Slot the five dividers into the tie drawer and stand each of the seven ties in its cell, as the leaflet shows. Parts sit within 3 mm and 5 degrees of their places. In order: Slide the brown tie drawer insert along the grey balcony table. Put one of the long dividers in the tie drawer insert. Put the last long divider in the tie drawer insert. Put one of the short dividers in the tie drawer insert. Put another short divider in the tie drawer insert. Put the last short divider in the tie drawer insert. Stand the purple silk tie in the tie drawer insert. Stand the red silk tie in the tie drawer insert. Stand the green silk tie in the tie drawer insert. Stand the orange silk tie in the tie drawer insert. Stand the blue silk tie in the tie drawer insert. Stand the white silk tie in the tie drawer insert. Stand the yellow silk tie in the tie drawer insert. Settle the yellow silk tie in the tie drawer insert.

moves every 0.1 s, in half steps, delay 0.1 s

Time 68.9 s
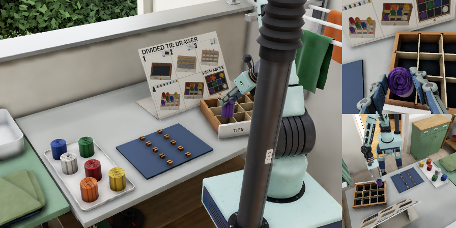C530 R558663561463578550581501559045e561537479

hold
R498518501
R497538502
R498548501498500501500
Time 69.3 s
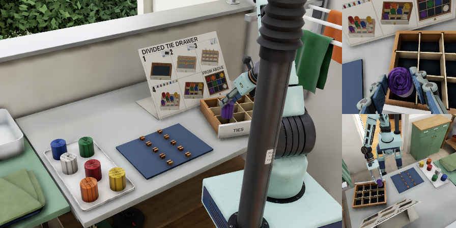C530 R558665561463578550581501559045e561538480

R497546499
R499542498
R502538499
R502528499
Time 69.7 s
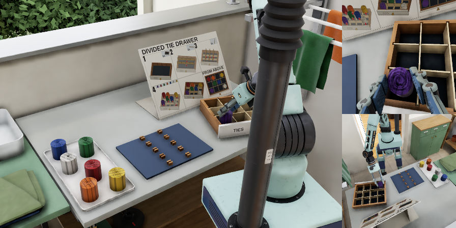C530 R557675561462578549581502559045e561544488

R500518500
R498508501
hold
hold
R500502500499500498523
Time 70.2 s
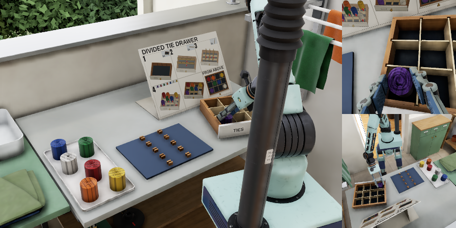C530 R558678561462578550581502559045e561547491

hold
hold
hold
hold
